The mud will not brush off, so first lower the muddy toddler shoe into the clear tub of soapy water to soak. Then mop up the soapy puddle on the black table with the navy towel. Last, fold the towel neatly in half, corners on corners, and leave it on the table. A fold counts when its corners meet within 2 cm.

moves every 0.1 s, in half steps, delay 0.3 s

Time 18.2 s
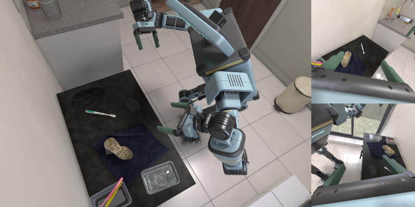C558 R502677447531557424427464443110e511700537 L519663341422550539546502589110e598703307

hold
R500494500 L500494500
R502480501e502484497 L502482501e497484500
R503464500e504466495 L503464500e497470500
R503452500e505454494 L503452500499500502500e500456500
R500446500500500500500e503450492 L502444501e501446498
R500448500e504452495 L499448502e501448498
R500458500e505458496 L500458500e503458500
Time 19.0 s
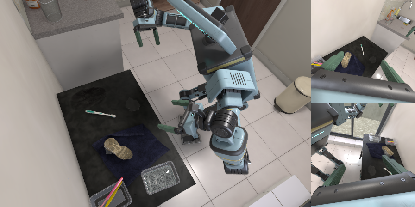C558 R503673447531557424427464443110e512696536 L519659341422549539546502589110e598699307

R500460500e507458498 L500460500e503460500
R498458499e507456498 L498458499e503456500
R497464500e506460499 L498462499e502460501
R497478500e509472502 L497478500e499476502
R497494500 L497494500501500498500e498492503
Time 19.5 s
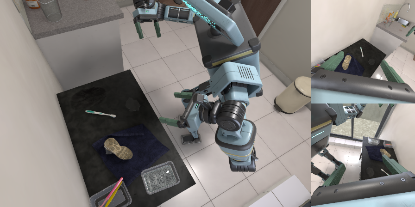C558 R503660447531557424427464443110e513684535 L519646341422549539546503589110e598686307

L497502500
R500504500
hold
hold
L492512497498500499494
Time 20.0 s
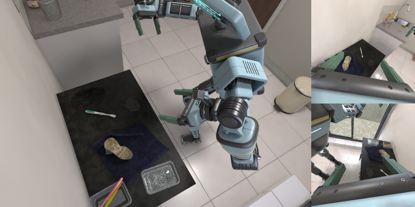C558 R502655447531557424427464443110e515677535 L519641341423550539546502589110e598681307

L484530495
L476546492498500496500
L472558491498500493500
L463574489496500492500
L454586488496500492500
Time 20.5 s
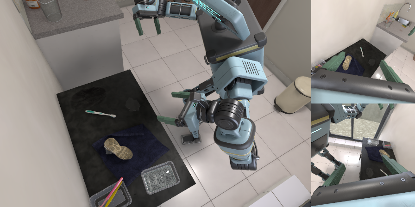C558 R502655447531557424427464443110e514678535 L516645340423551539546502589104e598682307

L450592487497500490500
L453592486496500489500
L453594486494500491500
L451592485494500491500
L451594485494500491500
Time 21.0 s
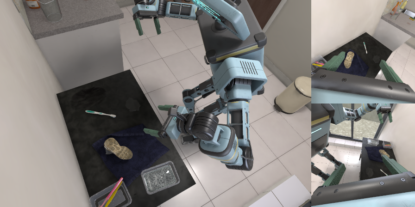C558 R502655447531557424427464443110e514677535 L506664337427557537546501589104e598691309

L451594485494500491500
L451594485496500492500e483506502
L450592487496500492500e474510505
L451592488496500492500e464518510
L450592487494500491500e458526516
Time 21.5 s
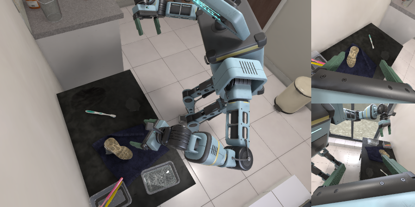C558 R502655447531557424427464443110e514677535 L492692333433566535547501588104e597693310

L451592488496500489500e451534521
L451588488496500492500e451538525
L459576488496500492500
L467564490
L475548493498500496500
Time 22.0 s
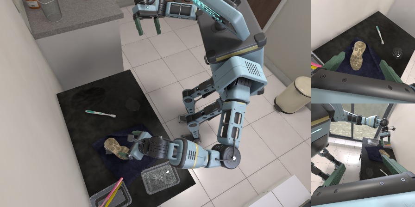C558 R502655447531557424427464443110e514678535 L480715330439572532547500588104e587699313

R500500500 L481536495498500496500
L488518496
L496508499
hold
hold
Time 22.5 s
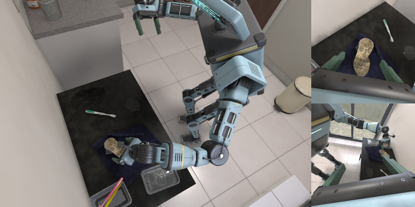C558 R502655447531557424427464443110e514678535 L471731327443576531548500588104e578705319

L495508504
L488520509
L477538517498498499500
L471550521
L470554523500498500500
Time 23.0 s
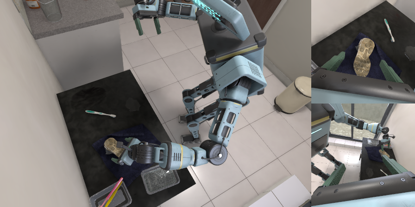C558 R502655447531557424427464443110e514678535 L470733327443576531547500588104e577705319

L474550518
L479548514499498502500
L481544511
L487536507
L491528506
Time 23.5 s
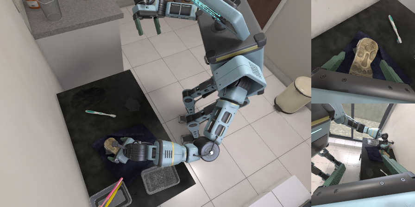C558 R502655447531557424427464443110e514678535 L464745332443577530546500589104e571711325

L496516502
hold
hold
L500500500500500500460
L500500500500500500460
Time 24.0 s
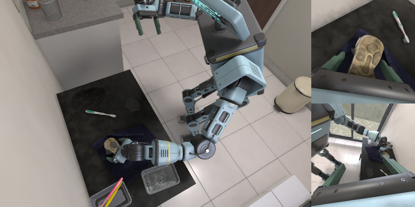C558 R502655447531557424427464443110e514678535 L461753334443577529546501589104e569714329

L500500500500500500460
L500500500500500500460
L500500500500500500460
L500500500500500500490
L500498500500500500490
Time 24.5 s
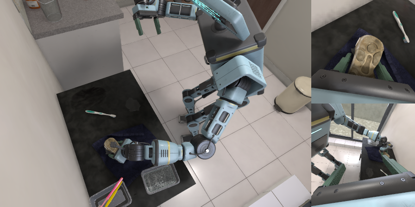C558 R502655447531557424427464443110e514678535 L461753334443577529546501589068e569714329

L500488500500500500490
L500476500500500500490
L501454498500500500490
L505438496500498500500
L518424486500492497490e514478478
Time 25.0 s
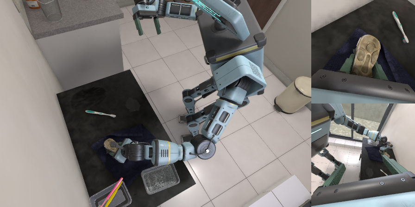C558 R502655447531557424427464443110e514678535 L461752334443577529546501589050e569714328

L535424477501484496490
L556440463501476496490
L575466452499470494490
L581484446499466494490
L581492446499466494490
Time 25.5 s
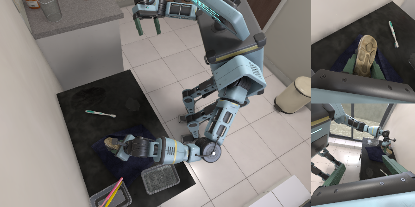C558 R502655447531557424427464443110e514678535 L466734330442578524538500593039e572708323

L580498448500466493490e582458469
L579498450500466493490e574482486
L583498448500466493500e572502498
L584498446500466493500e570510503
L585500444498466493500e564522511
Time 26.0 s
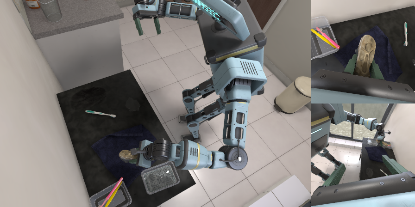C558 R502655447531557424427464443110e514678535 L485731318441580507511499599036e594698312

L584502446498466493500
L574510453500468493500
L559518462499474494500
L535524477500484497500
L514526491
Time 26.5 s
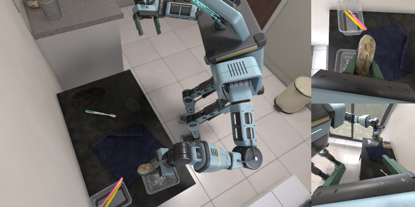C558 R502655447531557424427464443110e514678535 L509730303446584488477500597035e613702314

L504518498
hold
hold
hold
L500512497
